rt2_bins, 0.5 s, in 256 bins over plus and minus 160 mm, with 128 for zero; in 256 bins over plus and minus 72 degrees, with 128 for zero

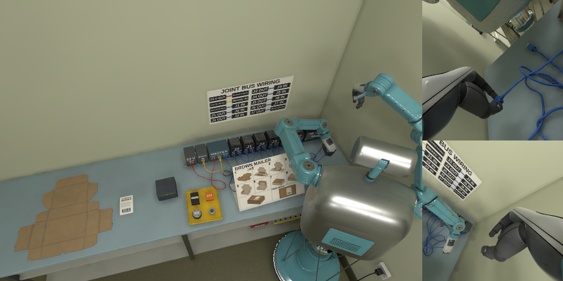R 373 108 608, 6 -15 -99, 92 39 0, 14, tips 15 26 124, 15 67 126, 7 43 74. L 459 106 101, 17 -12 -98, 59 81 0, 4, tips 15 -33 124, 16 -58 125, 7 -45 62. Base. Camera -715 355 1492, 57 27 -78, 38 -93 -5

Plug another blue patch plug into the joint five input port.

0 128 128 128 128 128 128 216 128 128 128 128 128 128 128 128 128 150 151 130 128 128 185 255 128 128 128 128 128 128 128 128 128 128 128 128
